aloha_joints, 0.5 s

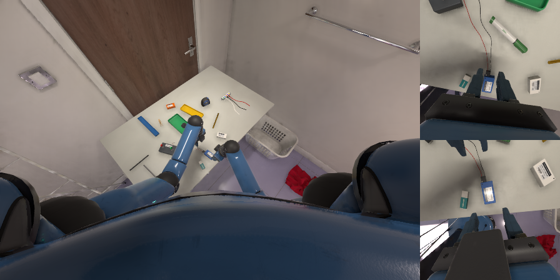R joints -18 -11 109 9 -81 -28, 408 -75 108, 24 24 -94, 71 -70 0, 56. L joints -23 17 78 -1 -95 -111, 505 35 109, 0 1 -100, 71 -70 0, 32. Torso joints 791. Base. Camera 94 -5 917, 46 -4 -89, -8 -100 0
[-0.406, 0.299, 1.365, -0.010, -1.663, -1.942, 0.34, -0.309, -0.186, 1.895, 0.156, -1.405, -0.487, 0.60, 0.791, 0.000, 0.000, 0.000]

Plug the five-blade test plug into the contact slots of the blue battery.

done
